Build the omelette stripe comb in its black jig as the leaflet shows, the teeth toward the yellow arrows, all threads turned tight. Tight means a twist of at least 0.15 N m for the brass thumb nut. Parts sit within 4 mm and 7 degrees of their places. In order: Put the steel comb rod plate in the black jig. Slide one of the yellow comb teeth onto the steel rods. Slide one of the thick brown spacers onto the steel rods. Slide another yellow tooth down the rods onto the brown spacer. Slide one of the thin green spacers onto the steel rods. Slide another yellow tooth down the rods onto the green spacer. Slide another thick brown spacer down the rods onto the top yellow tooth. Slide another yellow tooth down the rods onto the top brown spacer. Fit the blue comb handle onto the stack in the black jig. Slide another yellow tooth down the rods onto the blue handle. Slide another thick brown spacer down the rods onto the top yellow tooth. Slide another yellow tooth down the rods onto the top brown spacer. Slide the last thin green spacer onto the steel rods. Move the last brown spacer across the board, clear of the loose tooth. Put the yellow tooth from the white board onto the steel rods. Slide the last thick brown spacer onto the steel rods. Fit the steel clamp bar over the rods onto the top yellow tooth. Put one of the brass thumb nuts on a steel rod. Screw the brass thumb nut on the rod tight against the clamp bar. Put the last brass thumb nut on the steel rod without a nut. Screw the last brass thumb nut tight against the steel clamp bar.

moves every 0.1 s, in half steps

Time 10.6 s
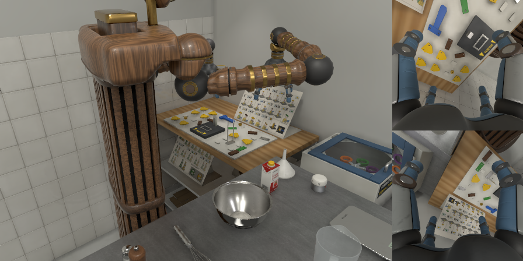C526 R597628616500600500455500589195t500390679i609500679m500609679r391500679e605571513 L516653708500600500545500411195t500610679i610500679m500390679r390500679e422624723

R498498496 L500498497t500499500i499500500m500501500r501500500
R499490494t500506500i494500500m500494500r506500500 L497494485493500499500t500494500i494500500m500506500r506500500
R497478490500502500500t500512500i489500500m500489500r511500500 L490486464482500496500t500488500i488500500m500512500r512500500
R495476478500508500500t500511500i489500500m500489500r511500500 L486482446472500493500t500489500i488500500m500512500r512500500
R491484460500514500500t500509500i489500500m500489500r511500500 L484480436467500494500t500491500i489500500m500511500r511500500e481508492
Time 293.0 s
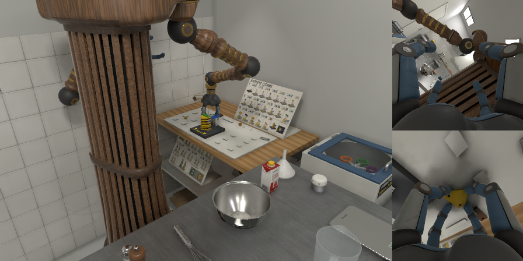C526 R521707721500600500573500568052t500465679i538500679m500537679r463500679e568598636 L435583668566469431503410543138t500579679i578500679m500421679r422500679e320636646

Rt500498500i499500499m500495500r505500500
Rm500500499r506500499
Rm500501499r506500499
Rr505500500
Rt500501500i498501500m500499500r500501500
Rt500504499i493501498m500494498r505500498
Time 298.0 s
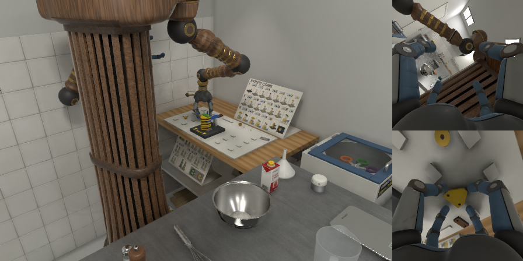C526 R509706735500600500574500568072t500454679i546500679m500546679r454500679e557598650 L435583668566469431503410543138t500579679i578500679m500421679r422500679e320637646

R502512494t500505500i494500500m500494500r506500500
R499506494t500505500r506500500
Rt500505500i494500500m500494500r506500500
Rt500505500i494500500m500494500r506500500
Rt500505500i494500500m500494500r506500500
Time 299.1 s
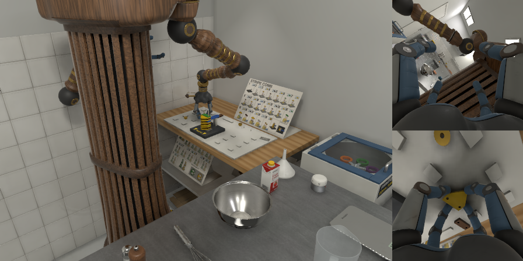C526 R509707735500600500574500567054t500463679i536500679m500536679r465500679e557599650 L436583668566469431503410543138t500579679i578500679m500421679r422500679e320637646

R500490497
R500488497
R501486498
R501484498
R500484497e505488504
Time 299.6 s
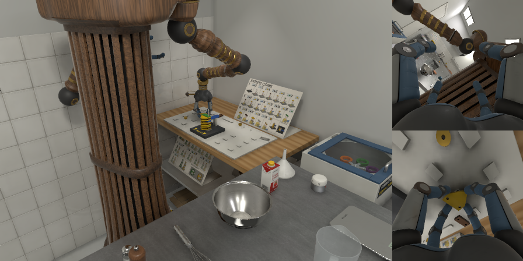C526 R509704735500600500574500567054t500463679i536500679m500536679r465500679e558598650 L435583668566469431503410543138t500579679i578500679m500421679r422500679e320637646

R500486497500502500500
R500490497
hold
hold
hold
R501480496500498500500
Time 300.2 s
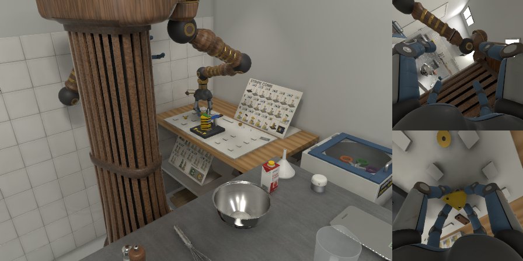C526 R509702735500600500575500567054t500463679i536500679m500536679r465500679e559597650 L435583668566469431503410543138t500579679i578500679m500421679r422500679e320636646

R502458491500494500500
R501442473502482501500e533468488
R500432452500468500500
R502428436500454500500
R502430426500448500500
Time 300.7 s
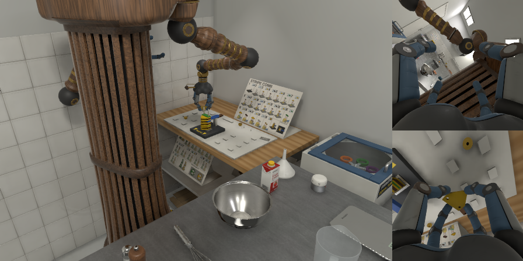C526 R509687726500600501557499582054t500463679i536500679m500536679r465500679e569588644 L435583668566469431503410543138t500579679i578500679m500421679r422500679e320637646

R503432421497446500500e548442469
R502432423497444500500e545438469
R501432424497444500500e542440467
R502436423497444500500e537442466
R503448418497444500500e534444463
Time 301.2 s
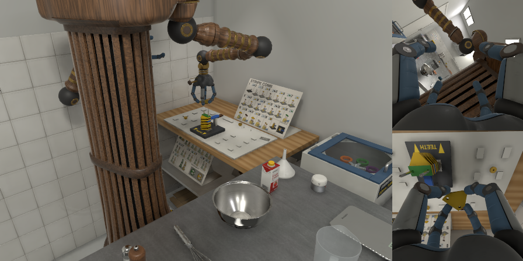C526 R509668705500600502507498600054t500463679i536500679m500536679r465500679e581572633 L436583668566469431503410543138t500579679i578500679m500421679r422500679e320637646

R503462416497442500500e530450462
R501478414497438500500e526454464
R501490414497438500500
R499498423498444499500
R501502437498454499500
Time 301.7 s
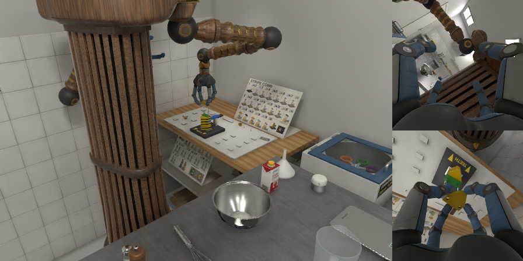C526 R510663683500600501453499588054t500463679i536500679m500536679r465500679e589560622 L436583668566470431503410543138t500579679i578500679m500421679r422500679e320637646

R501510457497470500500
R500516477497486500500
R497514490499494502500
R498510496500498500500
hold
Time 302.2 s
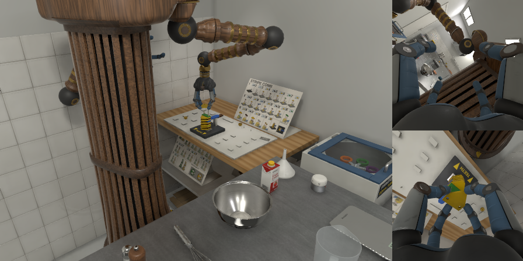C526 R510666677500600500440500580054t500463679i536500679m500536679r465500679e590560620 L436583668566470431503410543138t500579679i578500679m500421679r422500679e320637646

hold
hold
R498500499
R497504498
R495508496
R497508498m501494497r505499498
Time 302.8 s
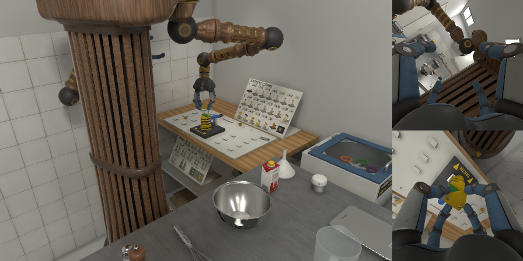C526 R510667676500600500440500580054t500463679i536500679m500536679r465500679e589561620 L436583668566470431503410543138t500579679i578500679m500421679r422500679e320637646

R498508499
R497508498
R497508498e497500508
R500508497
R501508498
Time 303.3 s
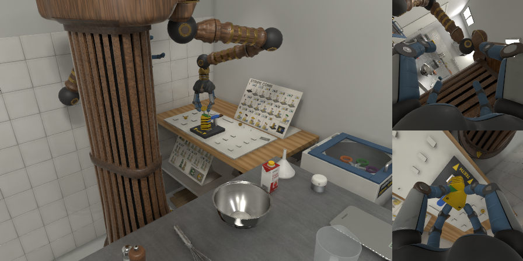C526 R509670676500600500440500580054t500463679i536499679m500536679r465500679e589562621 L436583668566470431503410543138t500579679i578500679m500421679r422500679e320636646

R500510497
R498506499m501495498
hold
hold
hold
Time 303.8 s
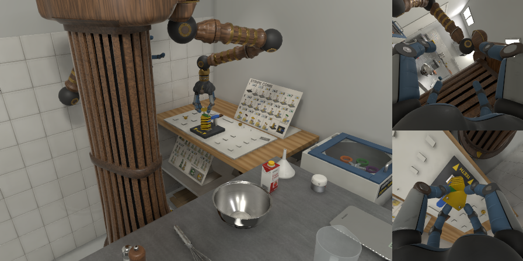C526 R509671677500600500440500580054t500463679i536499679m500536679r465500679e589563621 L436583668566470431503410543138t500579679i578500679m500421679r422500679e320636646

R500518497
R500538497
R500540497498498499500
R500532497t500503499i496500499m500496499r503500499
R500520497t500501500i499500500m500499500r501500500
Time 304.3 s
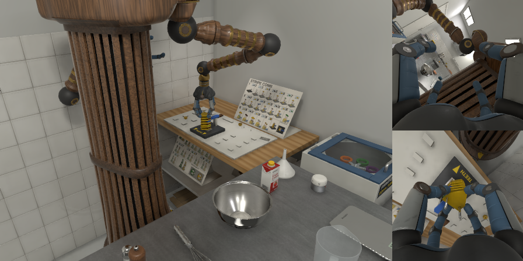C526 R509680676500600499439501579054t500463679i536499679m500536679r465500679e587568622 L436583668566470431503410543138t500579679i578500679m500421679r422500679e320636646

R500510497t500499500i501500500m500501500r499500500
Rt500498500i501500500m500501500r499500500
Rt500498500i502500500m500502500r498500500
Rt500497500i503500500m500503500r497500500
Rt500495500i506500500m500506500r493500500
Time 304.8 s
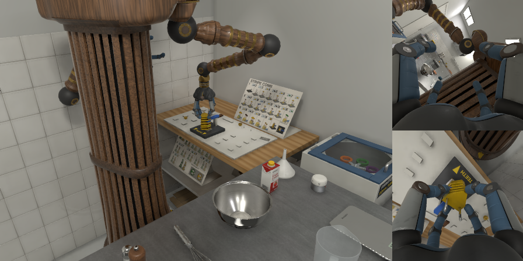C526 R509681676500600500439501579060t500459679i539499679m500539679r462500679e587569622 L436583668566470431503410543138t500579679i578500679m500421679r422500679e320636646

Rt500495500i507500500m500506500r492500500
hold
hold
R498480499t500502500i498501500m500499500r501500500
R498456499t500504500i495501500m500497500r504500500
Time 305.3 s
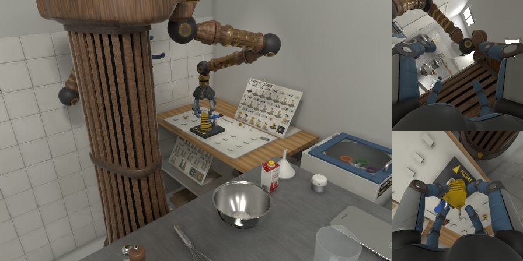C526 R509679676500600500439501579069t500456679i545500680m500544679r456500679e587568621 L436583668566470431503410543138t500579679i578500679m500421679r422500679e320636646

R500436497t500506500i493500500m500494500r506500500e510456500
R500426497t500506500i494500500r506500500e510450500
R502440504500502500500t500502499i497500499m500498499r502500499e507460501
R508462516500506500500t500504498i493500497m500495498r506500498
R518482539500514500500t500501500i499500500m500498500r502500500
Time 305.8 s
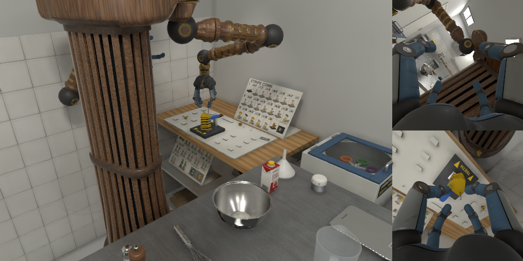C526 R511663679501600500442500582055t500463678i536500678m500538678r463500678e589558621 L436583667566470431503410543138t500579679i578500679m500421679r422500679e320637646

R526496561499520502500
R533506574499524502500i502500501m500500501e490510523
R537514580500528500500e488512529
R535530581501528498500e485522532
R534544580503526500500
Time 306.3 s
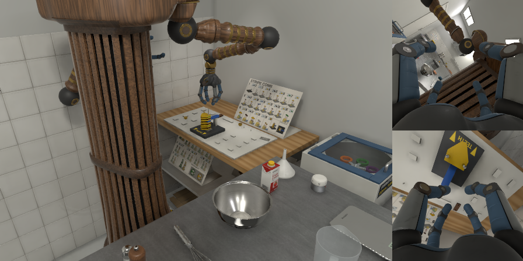C526 R520668701500600499464501593054t500463679i537500679m500537679r463500679e586561628 L436583668566470431503410543138t500579679i578500679m500421679r422500679e320637646

R534550580503526500500
R537552580501528498500
R537552580503528500500e469536542
R537552580504526498500
R537550580504526498500
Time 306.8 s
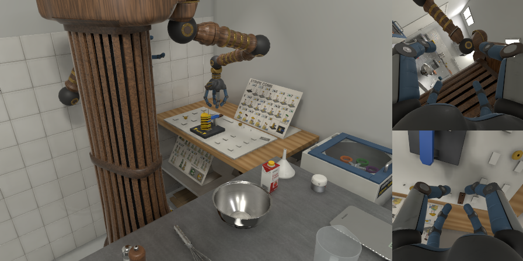C526 R531683724499600499489501599054t500463679i537500679m500537679r463500679e579572639 L436583668566470431503410543138t500579679i578500679m500421679r422500679e320636646

R533552577504526498500
R531556565504524498500e458538543
R523558551504518498500
R515548530504510498500
R505536509501504498500
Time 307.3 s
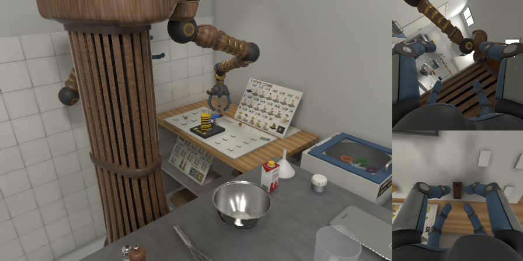C526 R537697738499600499506501600054t500463679i537500679m500537679r463500679e568583648 L436583668566470431503410543138t500579679i578500679m500421679r422500679e319636646

R502520501
R498510499
R500504497
hold
hold
hold
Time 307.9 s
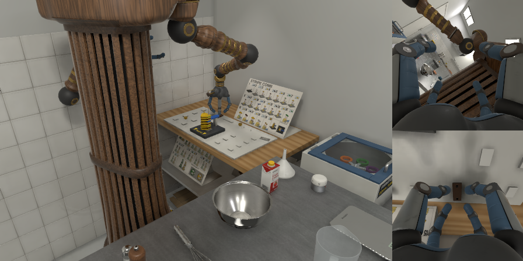C526 R537700738500600500506500600054t500463679i537500679m500537679r463500679e567585649 L436583668566470431503410543138t500579679i578500679m500421679r422500679e320636646

R500512497
R498526496
R498530496
R501524496503498500500t500503500i497500500m500497500r503500500e492510507
R500514497t500506500i495500500m500495500r505500500e496502505
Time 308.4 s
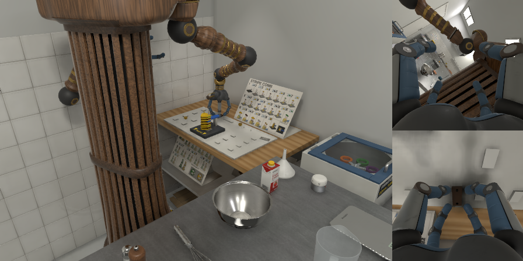C526 R537706738500600500506500600053t500464679i537500679m500537679r464500679e565588649 L436583668566470431503410543138t500579679i578500679m500421679r422500679e320636646

R501506498i495500500m500495500r505500500e495504503
R500502497t500506500i495500500m500495500r505500500e495506503
Rt500506500i495500500m500495500r505500500
Rt500506500i495500500m500495500r506500500
Rt500502499i498500499m500499499r501500499
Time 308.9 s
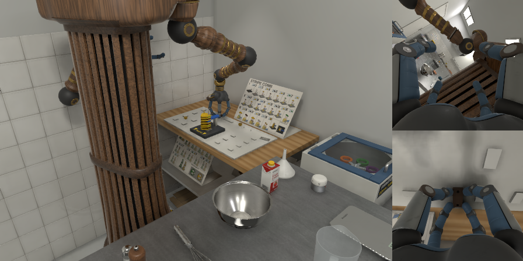C526 R537707738500600501505499600040t500471680i531500680m500531679r470500679e565588649 L436583668566470431503410543138t500579679i578500679m500421679r422500679e320637646

Rt500504497i494499497m500494497r505500497
Rt500505497i493499496m500493496r506501496
Rr506501498
R500496497m499495498r505501498
R500494497i494498498
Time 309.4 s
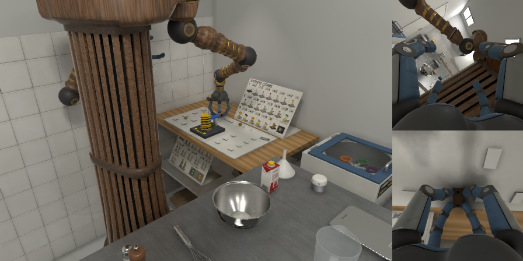C526 R537707738500600501505499600036t500473679i530501678m501528678r472499678e565588649 L436583668566469431503410543138t500579679i578500679m500421679r422500679e320637646

R500490497
R500488497
R500486497
R500484497i494497497m498496499r504502498
R500482497
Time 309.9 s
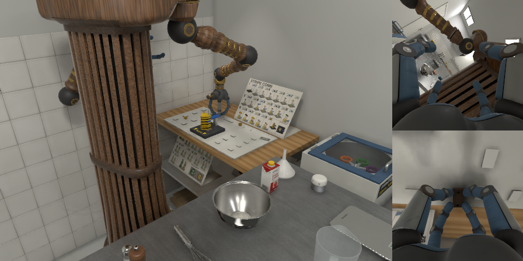C526 R537704738500600501505499600036t500473679i530501679m501528678r472499678e566587649 L436583668566469431503410543138t500579679i578500679m500421679r422500679e320637646

R500484497
hold
Ri494496497r503502499
hold
hold
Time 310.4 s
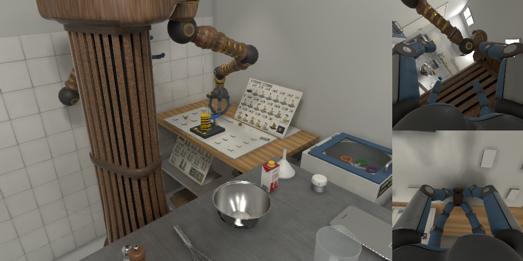C526 R537702738500600501505499600034t500473679i529501678m500527678r474500677e567586648 L436583668566470431503410543138t500579679i578500679m500421679r422500679e320637646

R500478497
R496458492500496500500
R489444471500480500500i494495498m499499499r501501500e527464485
R480442448500464500500e538458471
R475440432502452501500e544456461
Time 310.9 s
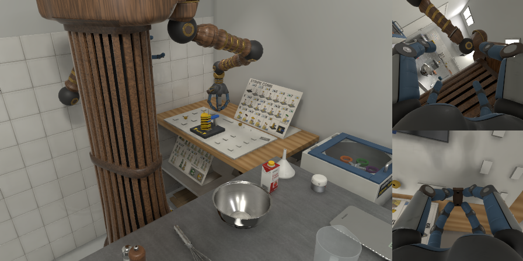C526 R534691732500600501491499600035t500473679i529501678m500527678r474500678e573579644 L436583668566469431503410543138t500579679i578500679m500421679r422500679e319636646

R469442422502444501500e542454459
R469442420500440500500e538450461
R467444418499440502500e533448465
R467444418499442502500
R467444418499440502500
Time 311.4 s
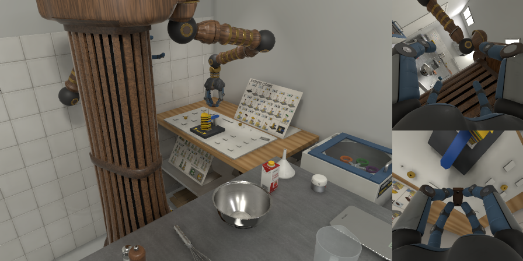C526 R526675711499600503440497580035t500473679i529501679m500527677r474500678e584564632 L436583668566469431503410543138t500579679i578500679m500421679r422500679e320637646

R465444419500440500500
R465444419500440500500e521444470
R466452417500440500500e519440472
R466462417500440500500m500499500e515450474
R469472422500444500500e510462477
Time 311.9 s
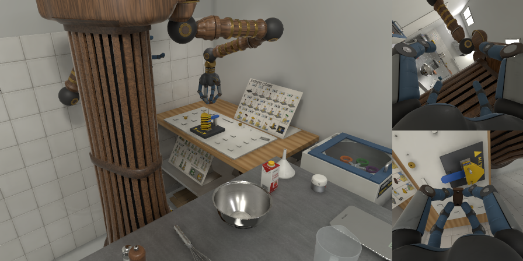C526 R517662689498600505406496534035t500473679i529501679m500527677r474500678e590550623 L436583668566469431503410543138t500579679i578500679m500421679r422500679e320636646

R474482436500454500500e507468485 Le503504505
R482500458500470500500
R490512477500484500500
R496512489499492502500i494496497r499500500
R498508496
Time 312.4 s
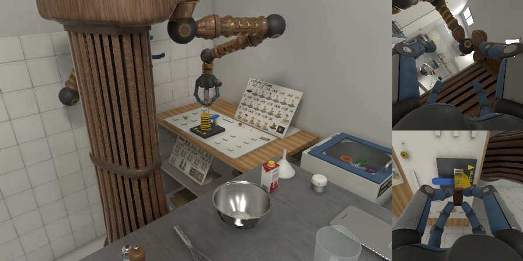C526 R512662679497600505400496508035t500473679i529501679m501527678r474500678e591547620 L436583668565470431503410543138t500579679i578500679m500421679r422500679e320637646

R498502499
Rm500501500r503500499
hold
hold
R498500499
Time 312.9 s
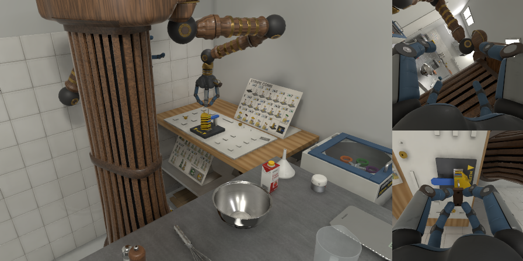C526 R512662679496600504400496508035t500473679i530501678m501528678r475500677e591547621 L436583668566470431503410543138t500579679i578500679m500421679r422500679e320637646

R500504497
R499508494m500499500r500501500
R497508495500502500500
R498510496
R500510497
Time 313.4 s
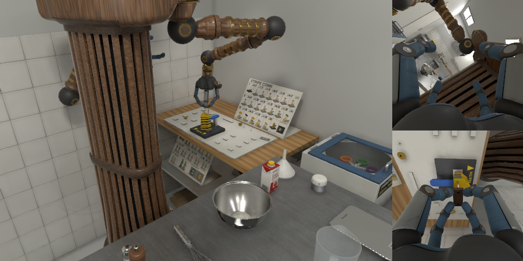C526 R512665678496600504400496509035t500473679i530501678m501527678r475500677e591549620 L436583668566470431503410543138t500579679i578500679m500421679r422500679e320637646

R498510499
R498508499
R500508497
R500510497
R498510499
